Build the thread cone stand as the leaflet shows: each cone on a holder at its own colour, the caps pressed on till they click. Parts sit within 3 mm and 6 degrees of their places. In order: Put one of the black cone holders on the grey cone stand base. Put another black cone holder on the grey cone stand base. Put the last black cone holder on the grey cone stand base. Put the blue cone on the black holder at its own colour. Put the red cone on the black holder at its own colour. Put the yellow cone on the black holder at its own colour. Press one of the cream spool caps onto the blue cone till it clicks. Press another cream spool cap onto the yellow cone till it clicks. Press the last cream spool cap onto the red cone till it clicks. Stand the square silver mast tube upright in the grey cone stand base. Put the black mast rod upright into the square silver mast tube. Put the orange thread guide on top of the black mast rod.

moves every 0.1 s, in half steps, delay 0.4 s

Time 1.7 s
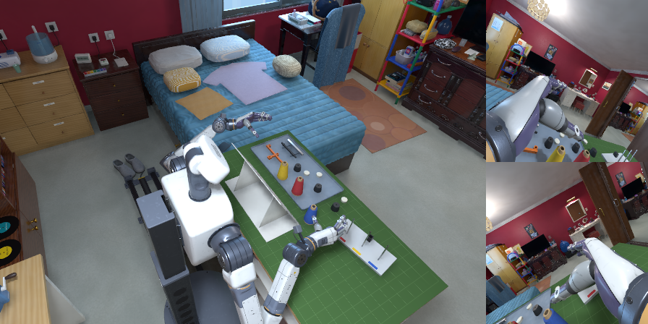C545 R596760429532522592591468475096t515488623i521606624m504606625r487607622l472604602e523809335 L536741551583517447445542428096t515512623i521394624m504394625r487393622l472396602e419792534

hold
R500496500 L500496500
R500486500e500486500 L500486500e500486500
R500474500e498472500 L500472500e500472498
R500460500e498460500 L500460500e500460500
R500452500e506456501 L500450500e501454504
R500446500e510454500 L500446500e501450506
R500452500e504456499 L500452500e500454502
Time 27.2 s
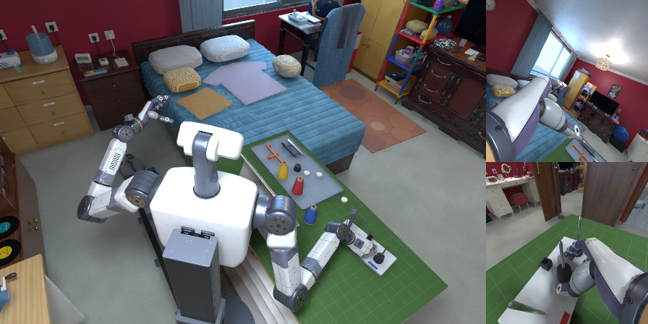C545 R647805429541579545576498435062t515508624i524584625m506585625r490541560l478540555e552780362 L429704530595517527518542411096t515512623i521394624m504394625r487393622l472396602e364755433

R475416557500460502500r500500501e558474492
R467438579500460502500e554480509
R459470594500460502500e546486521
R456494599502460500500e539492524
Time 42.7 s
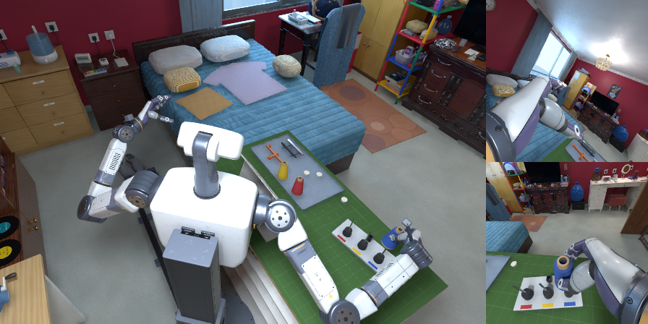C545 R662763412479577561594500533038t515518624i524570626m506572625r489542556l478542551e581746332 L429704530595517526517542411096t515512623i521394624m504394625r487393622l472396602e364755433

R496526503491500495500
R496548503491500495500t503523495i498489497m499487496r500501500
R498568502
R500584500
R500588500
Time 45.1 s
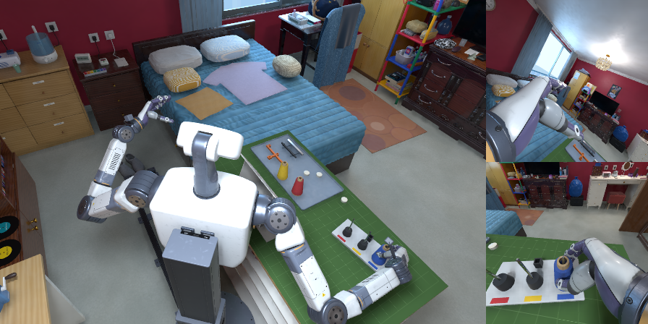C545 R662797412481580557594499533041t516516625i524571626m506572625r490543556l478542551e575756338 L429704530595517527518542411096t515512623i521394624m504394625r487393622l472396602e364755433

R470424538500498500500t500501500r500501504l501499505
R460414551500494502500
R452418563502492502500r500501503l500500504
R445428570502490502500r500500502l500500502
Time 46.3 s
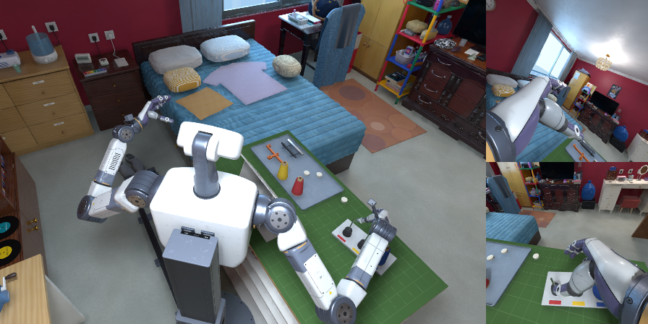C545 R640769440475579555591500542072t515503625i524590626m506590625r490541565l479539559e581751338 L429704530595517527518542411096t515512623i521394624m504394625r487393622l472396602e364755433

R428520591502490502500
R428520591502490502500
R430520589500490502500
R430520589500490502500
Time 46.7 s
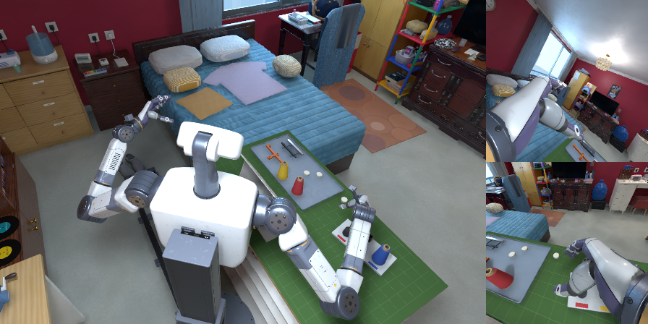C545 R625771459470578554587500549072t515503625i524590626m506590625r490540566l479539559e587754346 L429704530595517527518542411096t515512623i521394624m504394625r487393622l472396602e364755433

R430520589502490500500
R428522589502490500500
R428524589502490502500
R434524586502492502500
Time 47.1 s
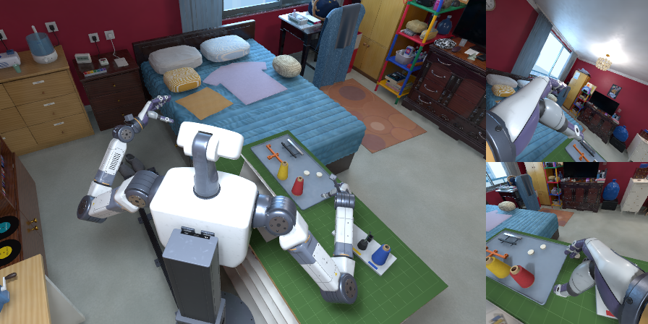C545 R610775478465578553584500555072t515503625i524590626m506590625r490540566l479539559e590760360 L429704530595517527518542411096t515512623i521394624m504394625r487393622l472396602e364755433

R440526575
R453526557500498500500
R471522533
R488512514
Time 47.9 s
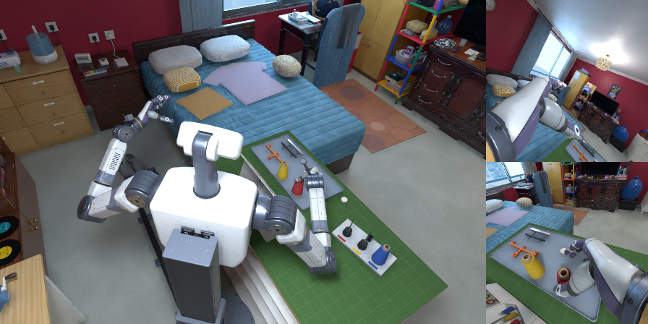C545 R585785509460577550578500563072t515503625i524590626m506590625r490540566l479539559e583772389 L429704531595517527518542411096t515512623i521394624m504394625r487393622l472396602e364755433

R500538500
R500550498i500496500m500495500
R502550498t500503500i500496500m500495500
R500542500t500503500i500496500m500495500
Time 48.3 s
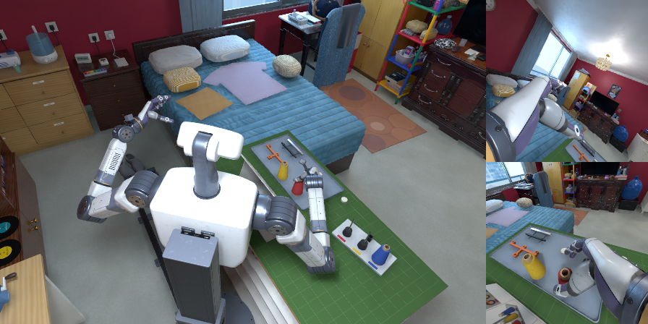C545 R585785510460577550578500563072t515503625i524590626m506590625r490540566l479539559e583772390 L429704530595517527518542411096t515512623i521394624m504394625r487393622l472396602e364755433

R500532500t500504500i500495500m500495500
R500520500i500495500m500495500
R500510500t500504500i500495500m500495500
R500504500t500504500i500495500m500495500
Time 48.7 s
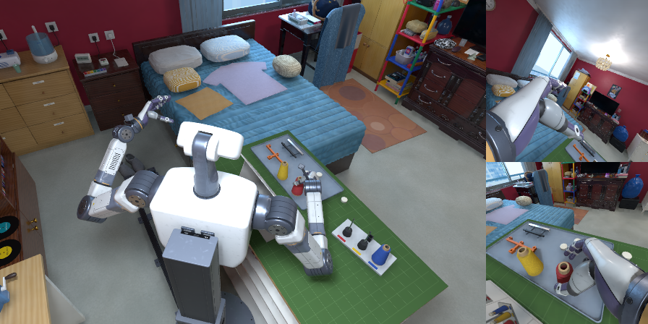C545 R585794509460577550578500563063t515507625i524586626m506585625r490540566l479539559e580774388 L429704530595517527518542411096t515512623i521394624m504394625r487393622l472396602e364755433

Rt500504500i500495500m500495500
Rt500504500i500495500m500495500
Rt500504500i500494500m500495500
Rt500505500i500494500m500495500
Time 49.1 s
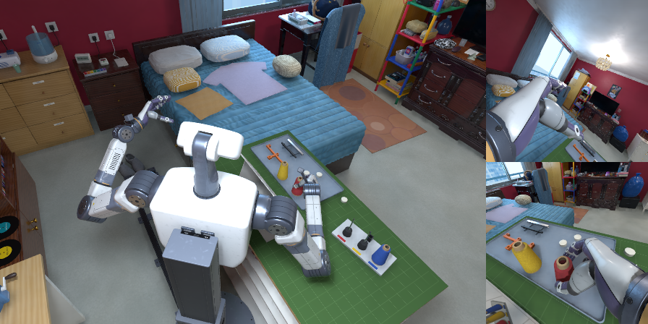C545 R585799510460577550578500563053t515511625i524580626m506578625r490540566l479539559e579775387 L429704530595517527518542411096t515512623i521394624m504394625r487393622l472396602e364755433

Rt500500499i500494500m500500499
Rt500502500i500499500m500499500
Rt500511498i499496499m500495498r500500499l500501499
Rt501521497i499492498m500490498r500500497l501500497
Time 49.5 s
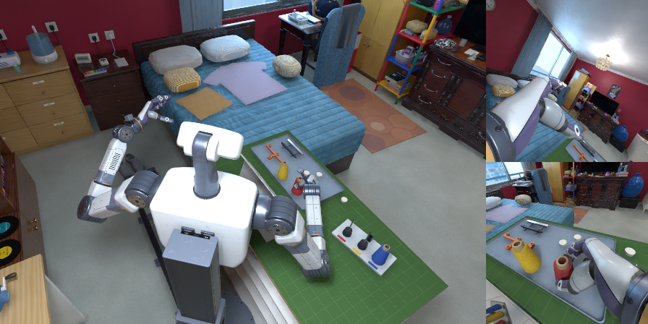C545 R585799509460577550578500563043t515515625i524573626m506573626r490540566l479539559e579775387 L429704530595517527518542411096t515512623i521394624m504394625r487393622l472396602e364755433

R508488488t502526494i499489497m499488496
R523468470500504500500t502524495r500500497l501501497e522486472
R538450449500518500500t502525495i499487497m499487496r500500497l501500497e511490456
R547448433500536500500r500500497l500500498
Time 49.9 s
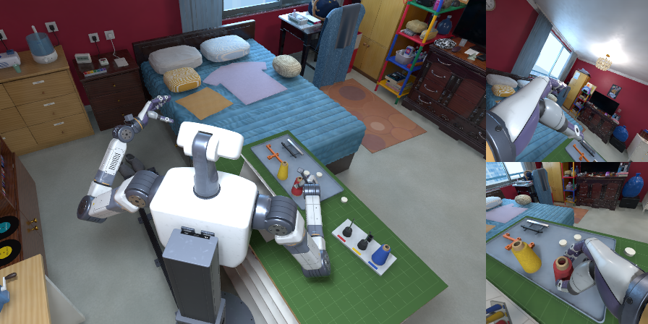C545 R585799509460577550578500563041t515515624i524570626m506572625r490540566l479539559e579775387 L429704530595517527518542411096t515512623i521394624m504394625r487393622l472396602e364755433

R552450424500548500500r500500497l500500498
R552454422500552500500
R552456424500556500500t502525494i498488497r500501497l500501498
R554458424500556500500
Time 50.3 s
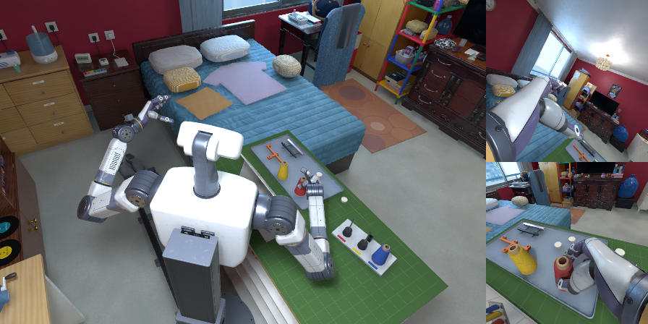C545 R589794504462577552581500558038t515517624i524570625m506571625r490540562l479540556e581773382 L429704531595517526517542411096t515512623i521394624m504394625r487393622l472396602e364755433

R556460424500558500500
R554460424500556500500m500488496r499501498l500501499e468514505
R552458424500556500500e478510514
R554456424498558500500e485508521
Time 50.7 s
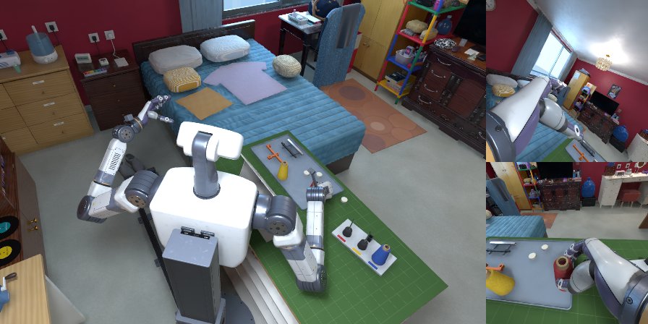C545 R601784488483576562597500526038t515517625i524569626m506571625r490540559l479540553e572777375 L429704530595517527518542411096t515512623i521394624m504394625r487393622l472396602e364755433

R554458426498558500500r500502499l500501499e491508532
R556458425500558500500e498506537
R555462428500554500500e506502535
R555464430498548500500e515498530
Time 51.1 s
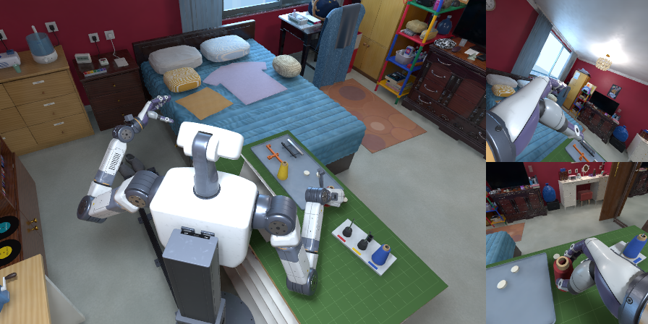C545 R613775472509576564599500487038t515517624i524569626m506571625r490541557l478541552e564780374 L429704530595517527518542411096t515512623i521394624m504394625r487393622l472396602e364755433

R550472435498538500500e517496517
R542484446500522500500e512496498
R527494465
hold
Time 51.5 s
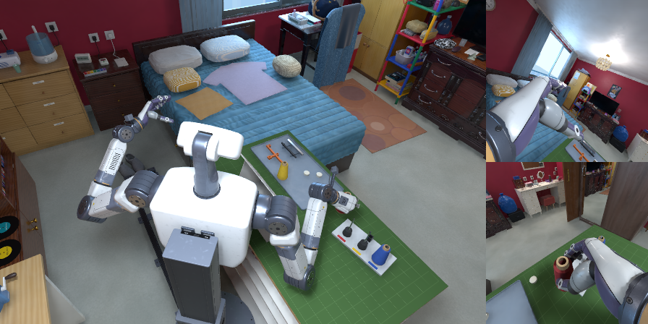C545 R625767457533576556586500449038t515517624i524569626m506571625r490543556l478542551e564781381 L429704530595517527518542411096t515512623i521394624m504394625r487393622l472396602e364755433

R502500498
hold
hold
R500512502496500501500
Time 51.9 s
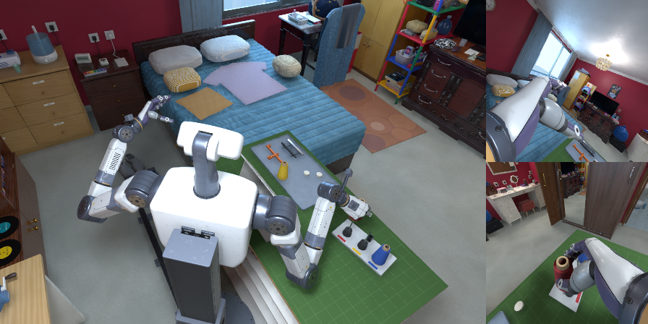C545 R634763445542576549576501435038t515517624i524569626m506571625r490543556l478542551e566780381 L429704530595517526517542411096t515512623i521394624m504394625r487393622l472396602e364755433

R500526502494500503500
R500548502
R498568500e469508471
R498584498e461506464
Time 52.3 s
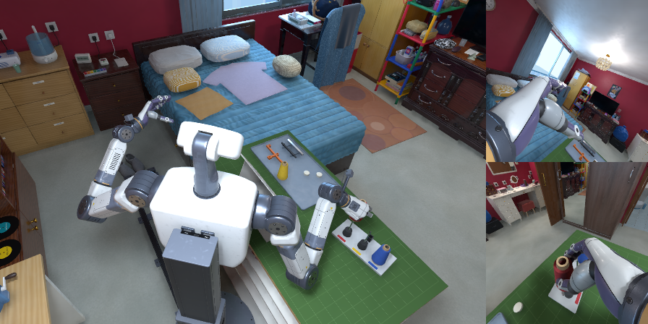C545 R634763445542576549576500435038t515517624i524569626m506571625r490543556l478542551e566780381 L429704530595517527518542411096t515512623i521394624m504394625r487393622l472396602e364755433

R500590498e460506466
R500584500e465504475
R498574500e472502480
R498558500e480500487
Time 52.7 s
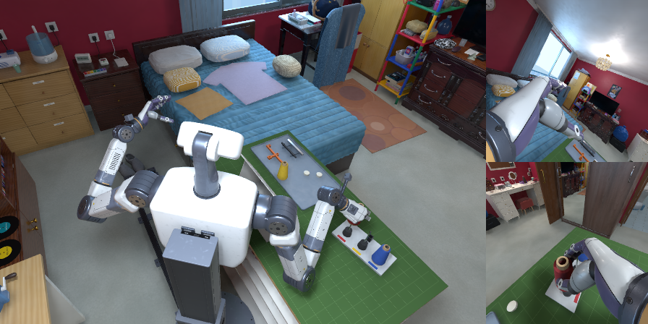C545 R634772445541578547576500435038t515517624i524569626m506571625r490543556l478542551e562781378 L429704530595517526518542411096t515512623i521394624m504394625r487393622l472396602e364755433

R500542500e486500492
R500530498e491500495
R500520498
R500510500
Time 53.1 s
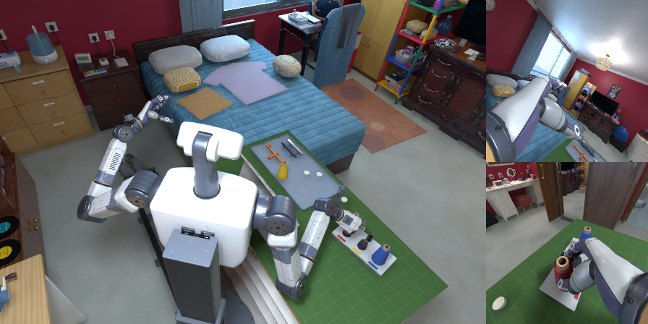C545 R634790445541578547576500435038t515517624i524569626m506571625r490543556l478542551e555782372 L429704530595517527518542411096t515512623i521394624m504394625r487393622l472396602e364755433

hold
hold
hold
Rt501513498i499494499m500494498
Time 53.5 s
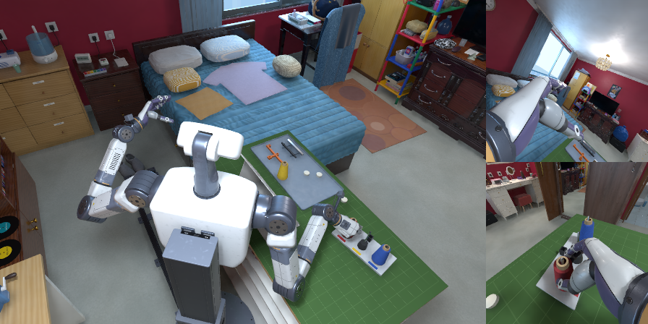C545 R634797445541578547576500435038t515517624i524569626m506571625r490543556l478542551e552782371 L429704530595517527518542411096t515512623i521394624m504394625r487393622l472396602e364755433

R500502500t500501500i500500501m500499500
R500500500t500498500i500502500m500502500
R500498502t500496500i500504500m500504500
R500496502t500491500i500513499m500512500r500499502l500499501
R498490498t500485499i500519499m500519499r500497503l501497503
R484468489500498500500t500491500i500514500m500514500r500499505l500499504
R466446481500494500500t500497500m500506500r500499503l500499503
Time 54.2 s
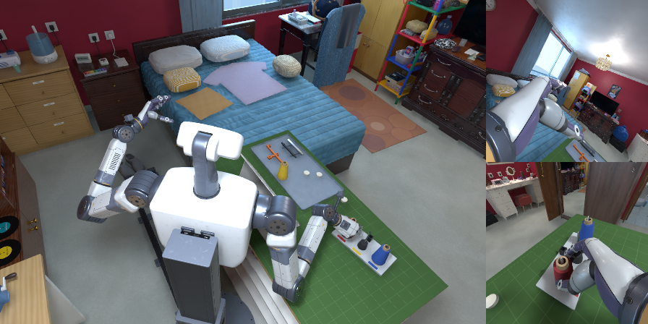C545 R634797445541578547576500435042t515515625i524571626m506572626r490543556l478542551e552782371 L429704530595517527518542411096t515512623i521394624m504394625r487393622l472396602e364755433

R446434495500480500500i500501500r500501505l501499506e500490465
R435438521500464500500r500499505e512488463
R435454550500452500500r500499505e520488474
R437472572500446502500e528490487
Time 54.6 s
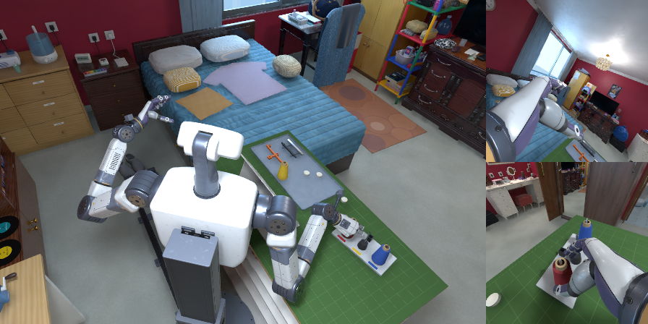C545 R632792444540578548576500435072t515503624i524589626m506590625r490541560l478540554e552782370 L429704530595517526518542411096t515512623i521394624m504394625r487393622l472396602e364755433

R443484585500444502500e538490498
R446492590502444500500e545488504
R449496594502444500500e553488511
R451500594502444502500
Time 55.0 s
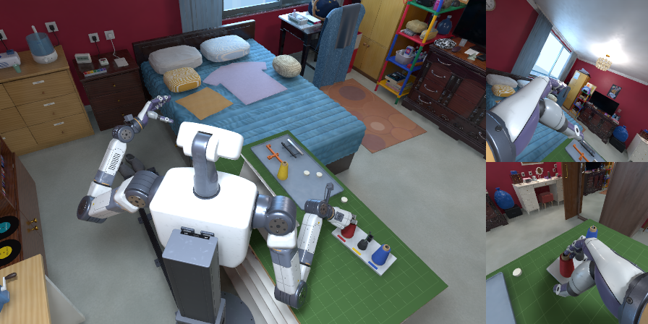C545 R618781450527578556591500458070t515504625i524589625m506589626r490540565l479539559e553780364 L429704530595517527518542411096t515512623i521394624m504394625r487393622l472396602e364755433

R452500598502442502500
R452500598502442502500
R454500597502444502500
R454500597502444502500e570474553
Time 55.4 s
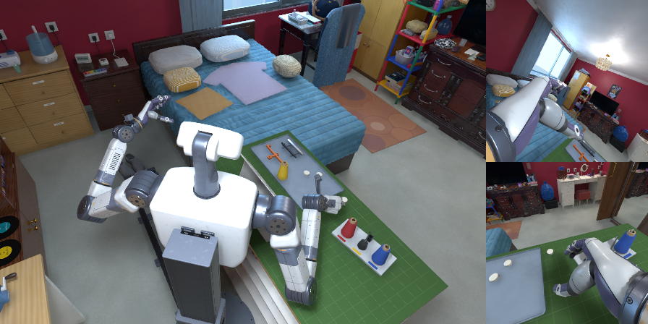C545 R606779469503578562600500496070t515504625i524589625m506589626r490540566l479539559e562778365 L429704530595517527518542411096t515512623i521394624m504394625r487393622l472396602e364755433

R452500598502444500500
R452500599500444500500
R452500599500444502500
R452500599502444502500
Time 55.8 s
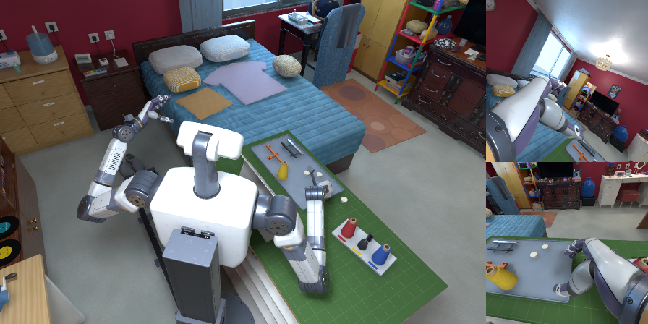C545 R595780489477577559593501536070t515504625i524589625m506589626r490540566l479539559e574775373 L429704530595517527518542411096t515512623i521394624m504394625r487393622l472396602e364755433

R454500599502446502500
R454500601502446502500
R454502597502454500500
R453504593502464500500
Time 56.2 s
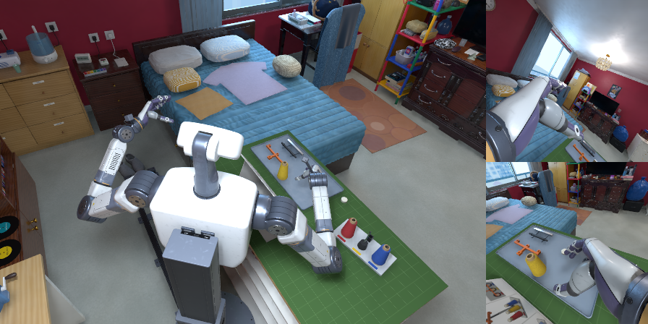C545 R584780509455577545571501570070t515504625i524589625m506589626r490540566l479539559e588769388 L429704530595517527518542411096t515512623i521394624m504394625r487393622l472396602e364755433

R462510573502480500500
R472514551500492500500
R486512525500498500500
hold
